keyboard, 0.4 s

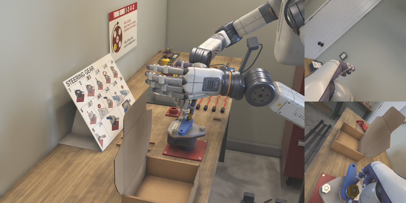R 150 575 1227, 1 100 1, -53 1 -85, 22, tips 14 21 124, 15 72 125, 7 43 67, -10 41 58, -21 40 53. L 41 267 839, -76 -3 65, 64 9 76, 96, tips 15 12 123, 21 -106 124, 4 -106 125, -13 -107 122, -28 -104 102. Base. Camera 725, 1 39 92, 100 -2 0

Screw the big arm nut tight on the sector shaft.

R> f1 w1 q37 thumb 0 2 0 index 0 -1 0 middle -1 0 4 ring 0 0 1 little -1 1 2
